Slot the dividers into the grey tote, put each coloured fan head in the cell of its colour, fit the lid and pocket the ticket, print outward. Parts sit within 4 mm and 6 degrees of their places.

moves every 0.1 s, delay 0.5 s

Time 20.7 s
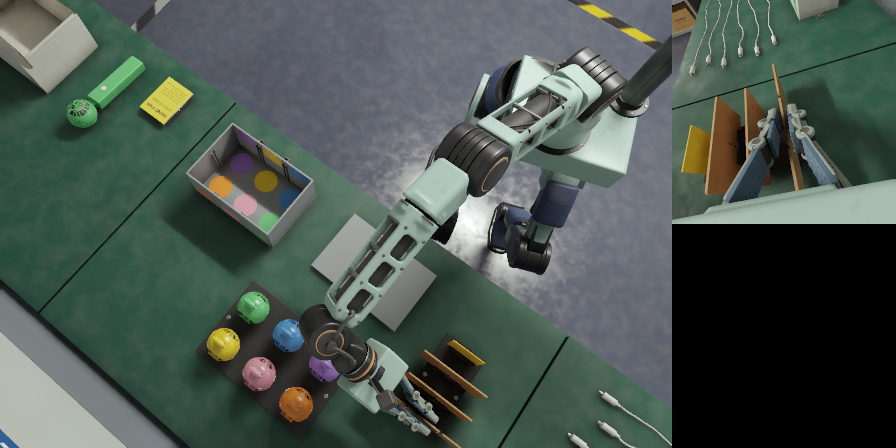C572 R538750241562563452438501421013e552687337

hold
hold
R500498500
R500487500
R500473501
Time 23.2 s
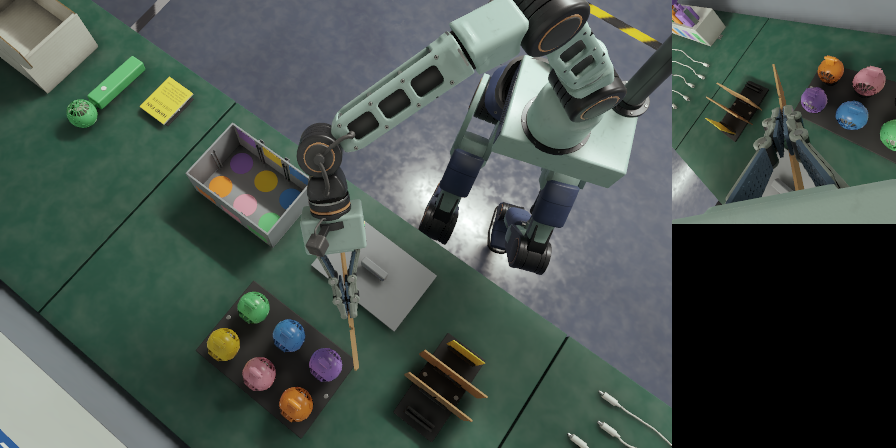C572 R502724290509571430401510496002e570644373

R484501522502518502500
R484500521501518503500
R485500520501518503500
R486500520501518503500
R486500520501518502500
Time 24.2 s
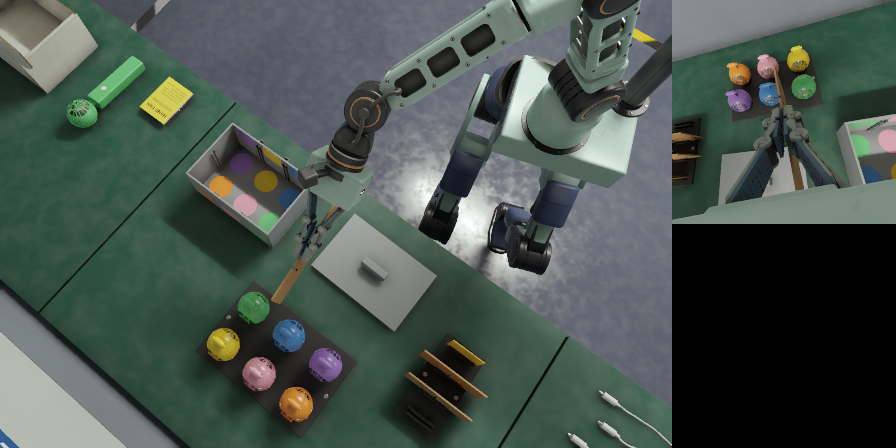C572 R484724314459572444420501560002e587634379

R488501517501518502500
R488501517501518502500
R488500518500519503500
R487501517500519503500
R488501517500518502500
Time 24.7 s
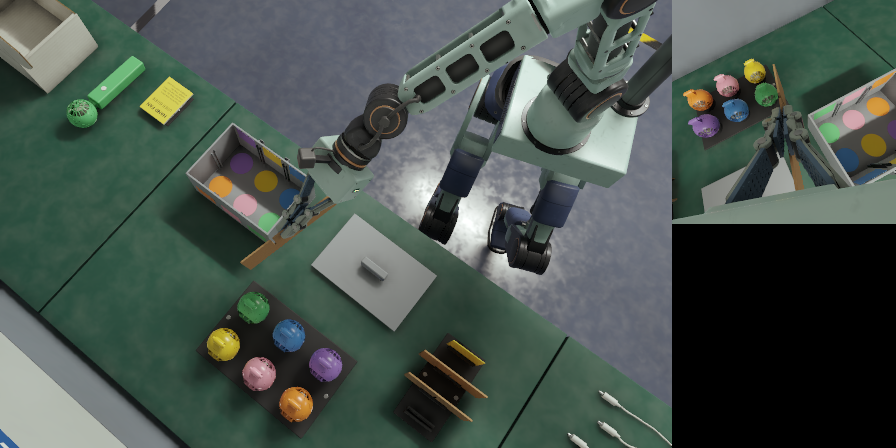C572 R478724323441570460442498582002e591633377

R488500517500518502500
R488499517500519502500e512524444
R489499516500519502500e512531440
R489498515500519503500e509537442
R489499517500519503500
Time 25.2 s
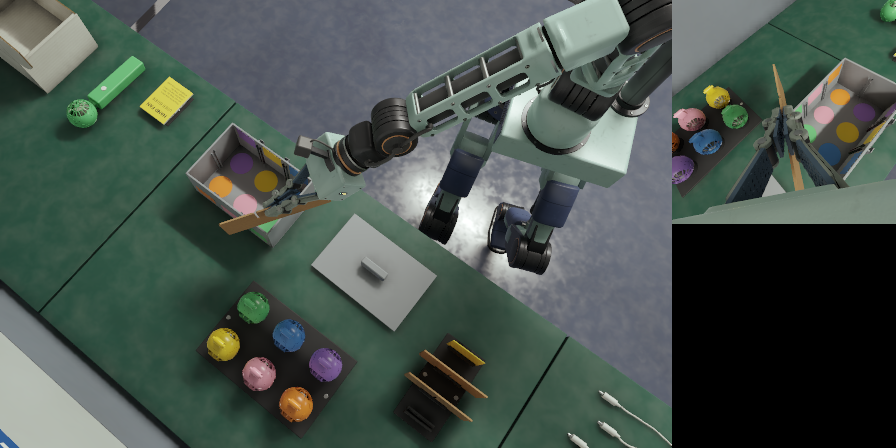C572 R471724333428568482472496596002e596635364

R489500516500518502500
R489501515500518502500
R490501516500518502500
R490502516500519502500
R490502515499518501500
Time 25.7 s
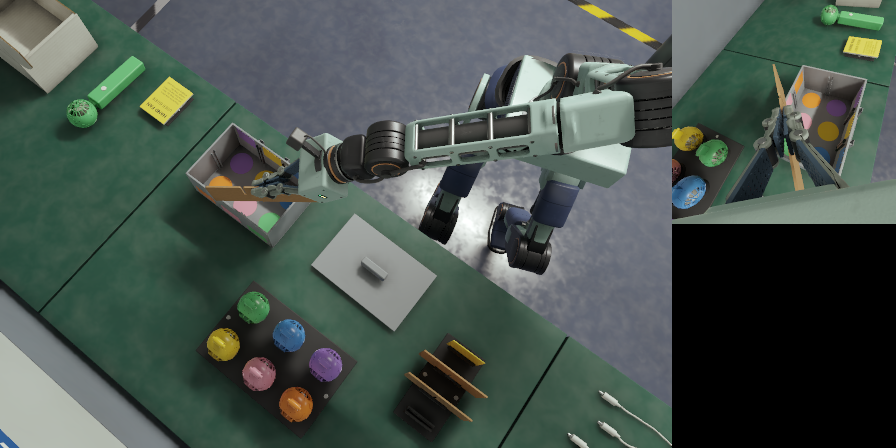C572 R465724342424565507507497600002e601648337

R490502514499518501500
R491502515499517501500
R493503512499515501500
R496502507500509501500
R498501502500503501500
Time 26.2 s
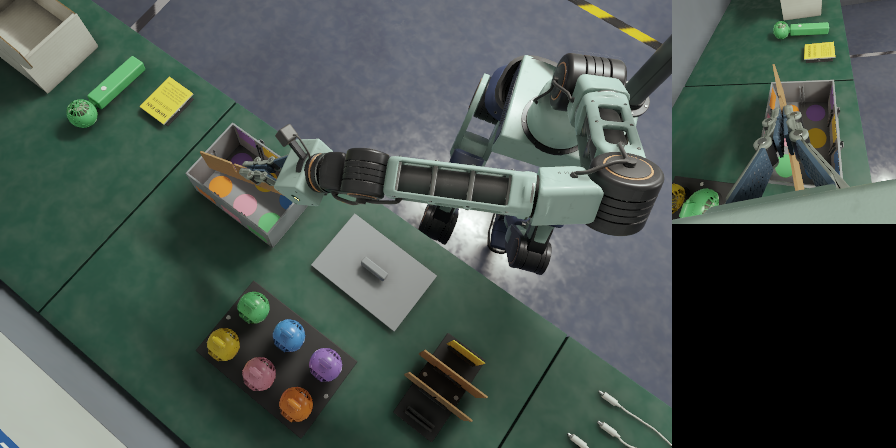C572 R459725350430563534543499590002e595675315

hold
hold
R499502501498500498500
R499504502497499496500
R499505502
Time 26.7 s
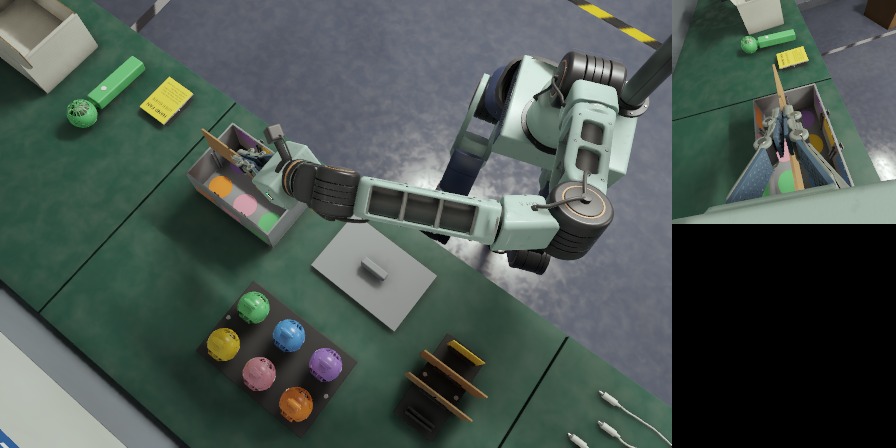C572 R456726355438563548561500579002e587686312

R499506500
R498506501
R498504502
R499505502
R500508500
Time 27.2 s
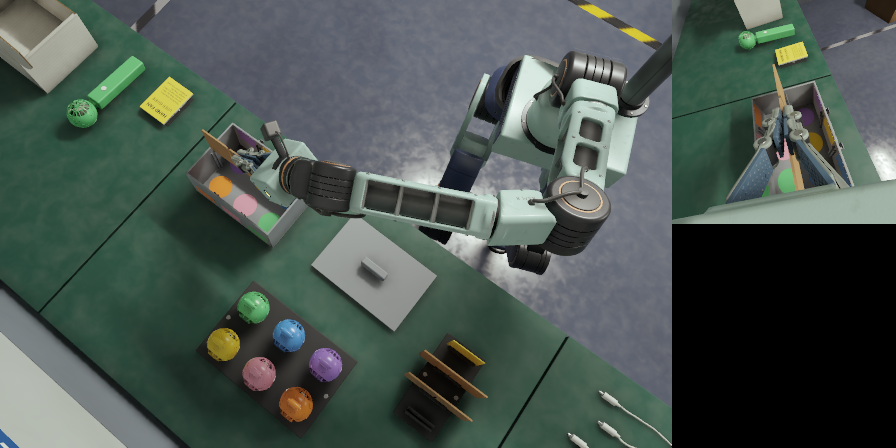C572 R456727356440566545561501580002e585685314

R502512499501500502500
R503514498503500504500
R502514498
R501515499
R500518500
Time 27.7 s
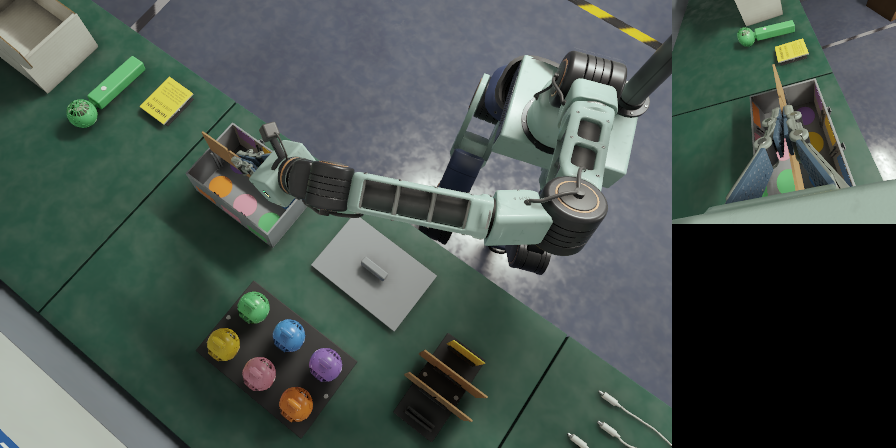C572 R455730356440566545561501580002e584686313

R500520500
R500523500
R500523500
R500519500e498506499
R500516500
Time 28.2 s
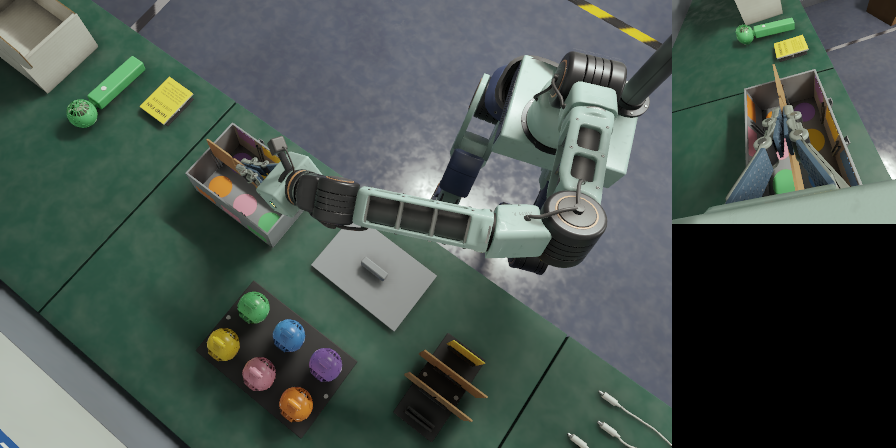C572 R456739356438563547560501580002e587692310

R500510500
R500508500
hold
hold
hold
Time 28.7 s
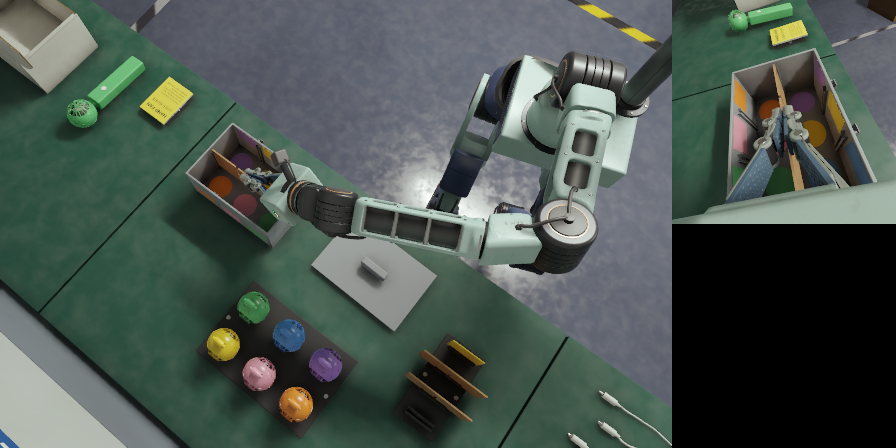C572 R456749356438562547561501580002e586697309

R500501500500500500510
hold
hold
hold
R500495500
R500488500
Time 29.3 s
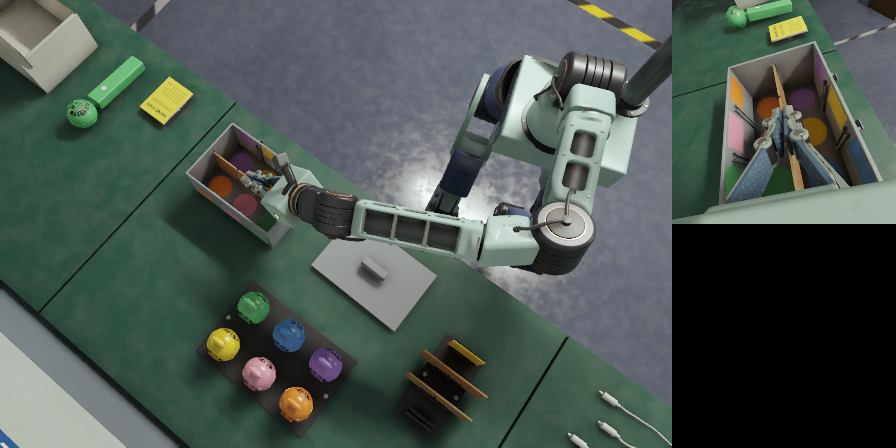C572 R456751356438562547561501580002e586698309

R500481499
R500476500
R502475497501496499500
R506480492503489497500
R510485487504484496500
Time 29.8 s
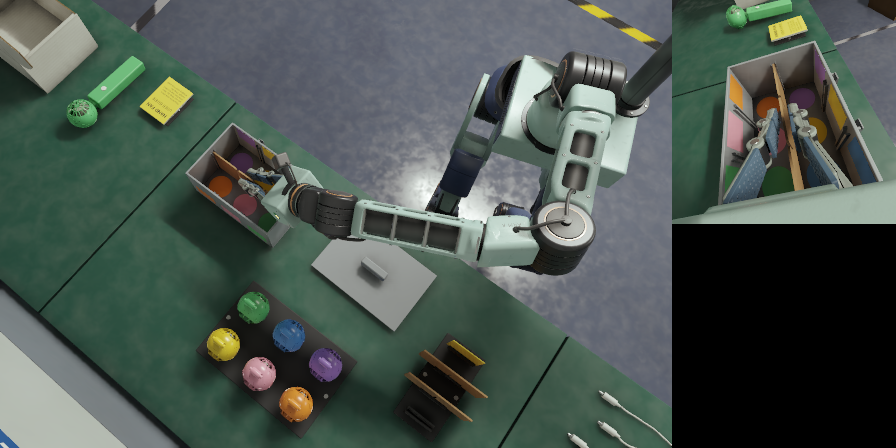C572 R456750356437562547561501580016e586697309

R513491483504483496500
R515495482504483496512
R515498481504482496500
R515499481503482495500
R515499481503483495500e511460524
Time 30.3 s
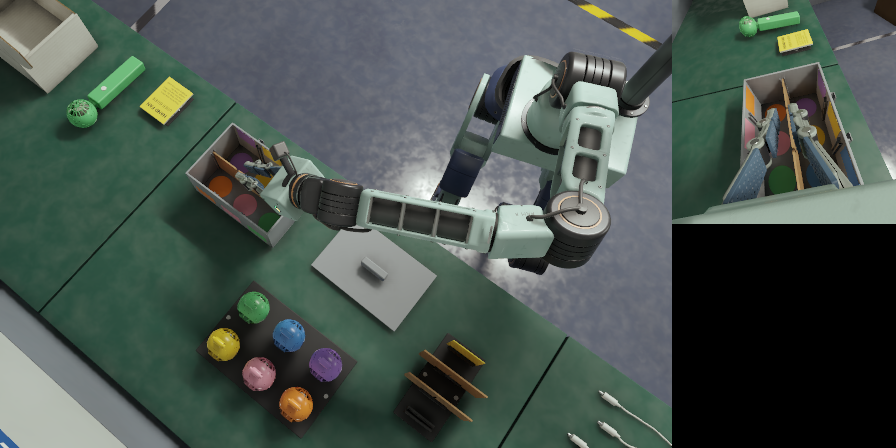C572 R458739353434563542551497586016e591685311

R516499480502483495500e508462527
R517500478502483494500e507464528
R518500478502483494500e505469528
R518500478501482494500e504473527
R518501479501482494500e501475528
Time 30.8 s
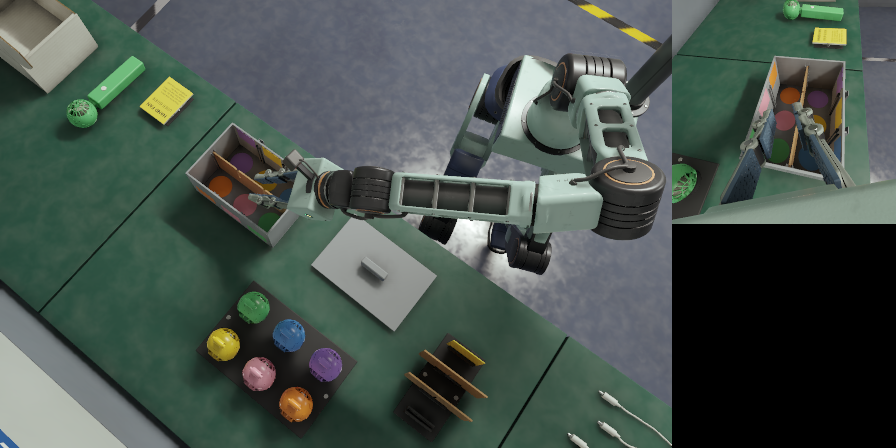C572 R465737344429566525523488597028e599670317

R518501478501482494500
R518501478500483494500
R519501477500483493500
R519501478499482493500
R519500478499482494500
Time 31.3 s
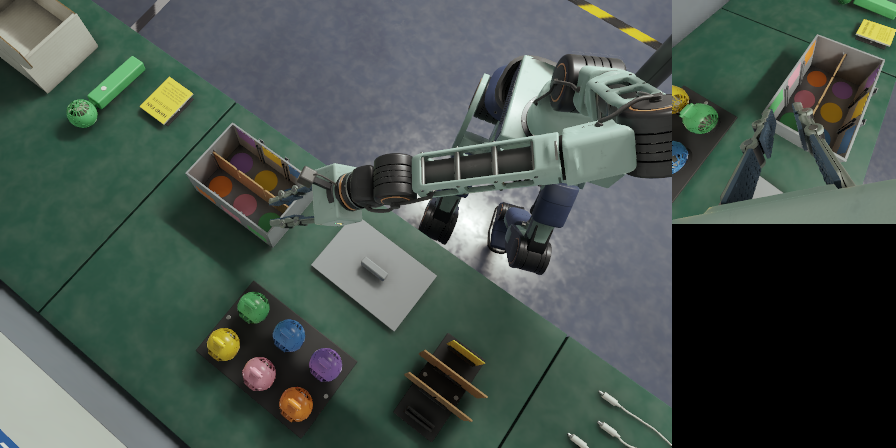C572 R474737333431572505489483598028e604652331

R519500478499482494500
R519501477498482494500
R518500477497483494500
R519499477497483494500
R519500477498482495500
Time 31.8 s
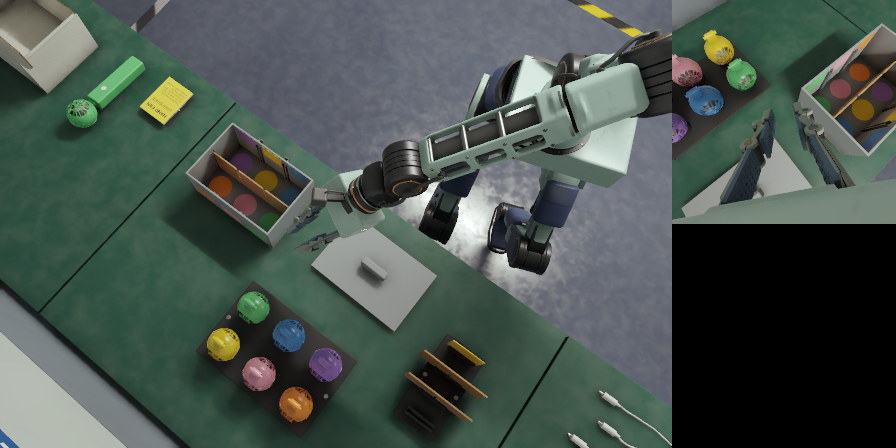C572 R484737320441579484456486589028e601641347

R519500478497482495500
R519500478496482495500
R519500477496482496500
R519500477496482496500
R519500478496482496500
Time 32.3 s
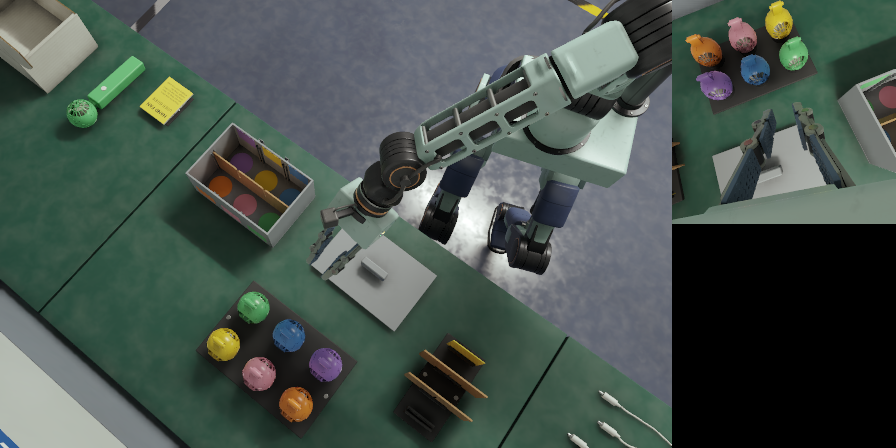C572 R495737308458584464428494569028e597637358

R519500478496482496500
R519501478495482496500
R520500478495482497500
R519500478495482497500
R519500478495482498500
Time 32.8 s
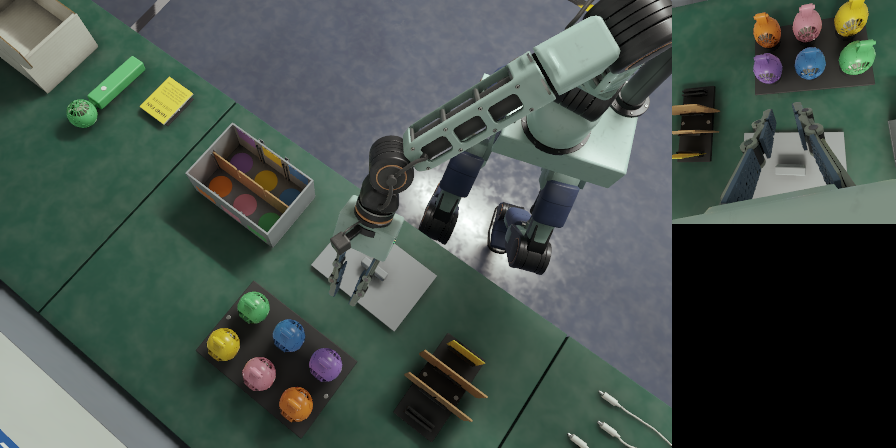C572 R506737294482583447408504538028e590638359

R519500478495483498500
R519500478495483498500
R519500479495482499500
R518500480494482499500
R518500480494482500500
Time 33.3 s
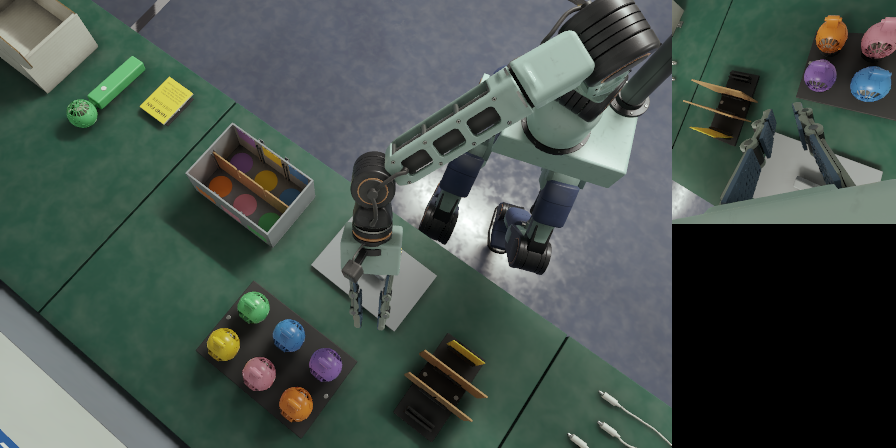C572 R516737283504579439401511508028e584642357

R517501480495482500500
R516501482495483500500
R515501483495483501500
R516502482495482501500
R516504482495482501500
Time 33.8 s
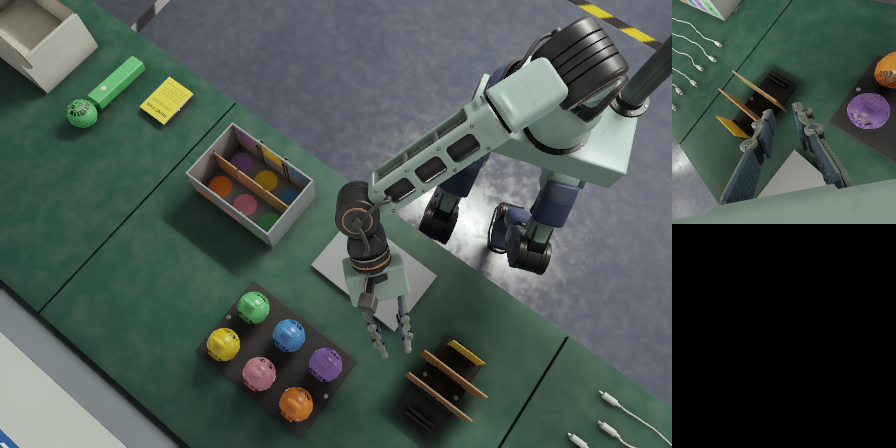C572 R527737270529573438405512470028e576649351

R515507483495482501500
R512509486495484502500
R510513490496485502500
R506511494497489502500
R502506497
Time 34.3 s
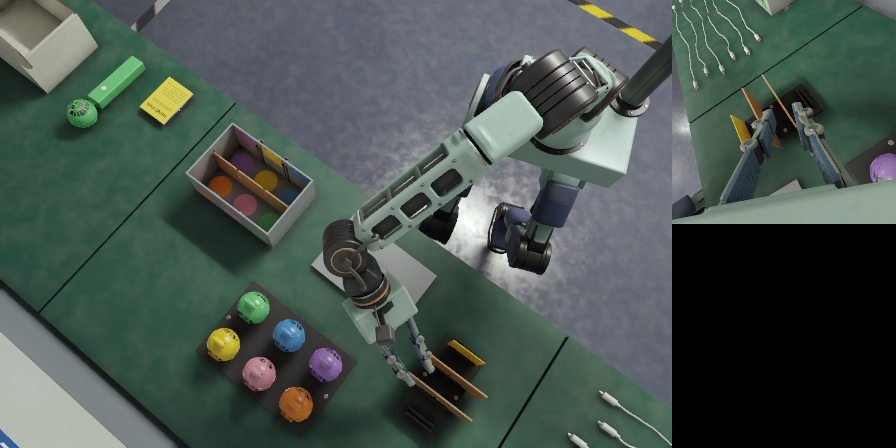C572 R536738260548568445421507439028e569659343

hold
hold
hold
R500507500500500500485
R500514500
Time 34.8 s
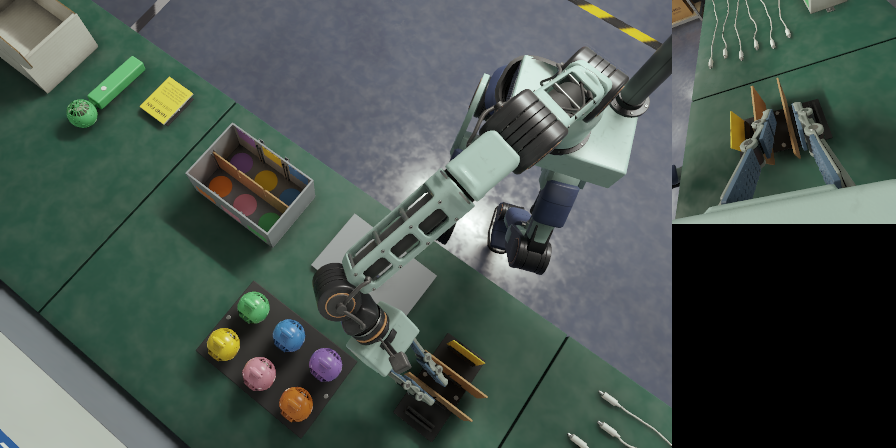C572 R541743254559567454439499421028e565668338

R500517500501500499500
R500514500
R500508500
hold
hold
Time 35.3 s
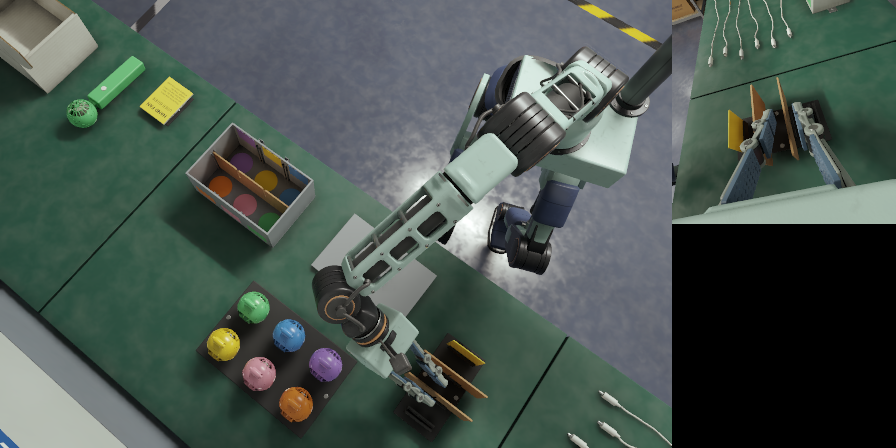C572 R541745255559567454439499421023e564669337

R500500500500500500487
hold
hold
hold
hold
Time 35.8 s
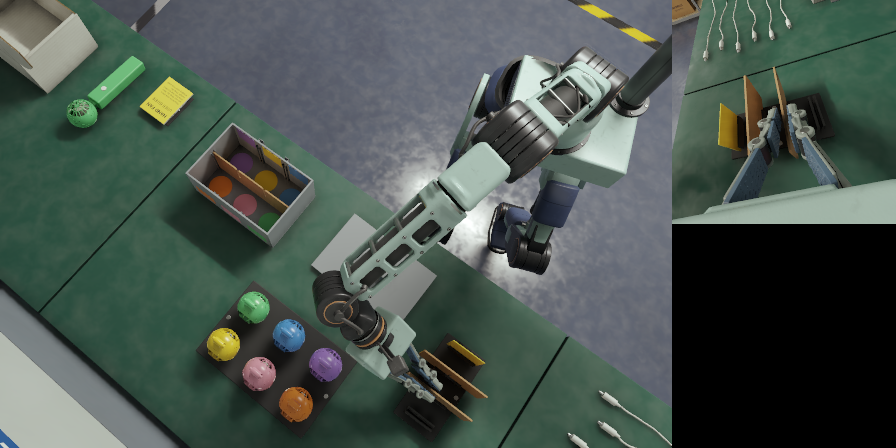C572 R541750255559567455439500421013e563671337

hold
R500498500
R500486500
R498473502500501500500
R491464511500507500500
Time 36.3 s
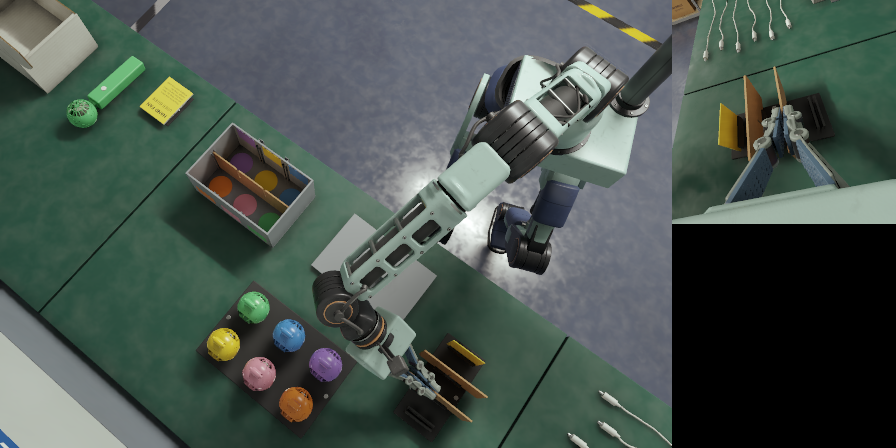C572 R541750255559567455439500421002e563671337

R483462521500513500500
R475468532500516500500
R469478538500517500500
R467485540500517499500
R467488541500516500500
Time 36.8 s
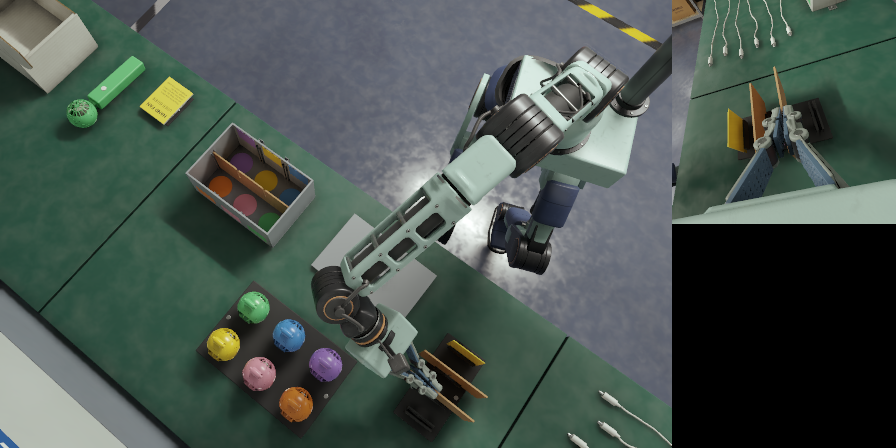C572 R540742255558567454438500422002e564669338

R466491542501516500500
R466492543501517500500
R465494543501517500500
R466495542500517500500
R466497543500517500500
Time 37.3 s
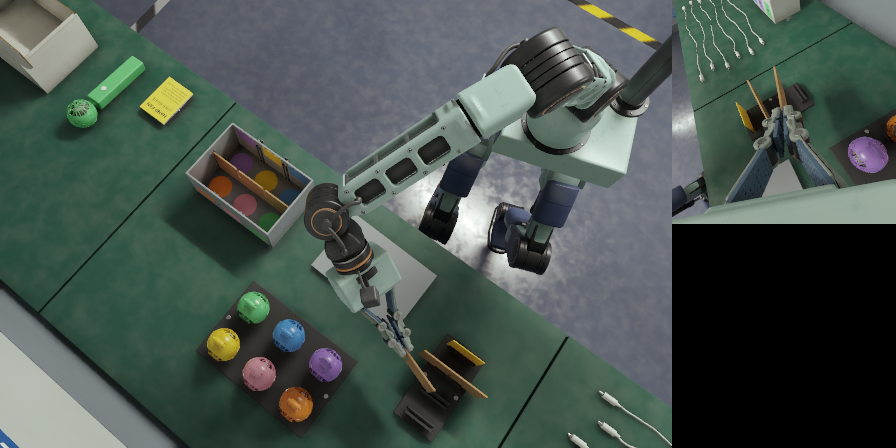C572 R523728276540566436415500447002e570650355

R466497543500517500500
R465497543501517500500
R465498543501517500500
R465498544500517500500
R465499544500517501500
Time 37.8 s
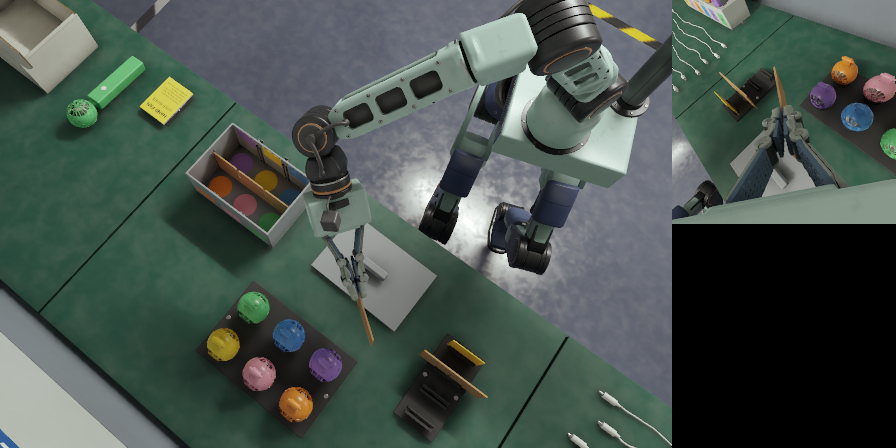C572 R505725300517566427403501477002e572645366

R465499544501517501500
R466499543501517500500
R465500544500517500500
R466501542500516500500
R465501543501516500500
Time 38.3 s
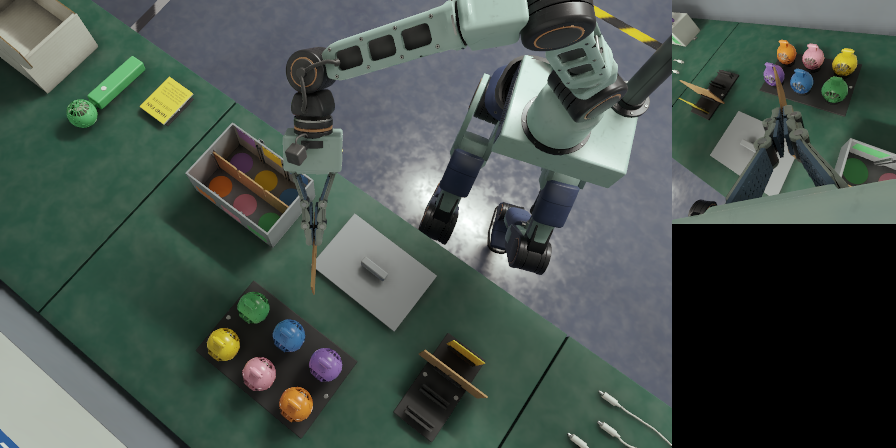C572 R488723322496566425400501506002e571643372

R465500544500517501500
R467502542500516501500
R469503540500515500500
R476504531501512500500
R484504521500508501500
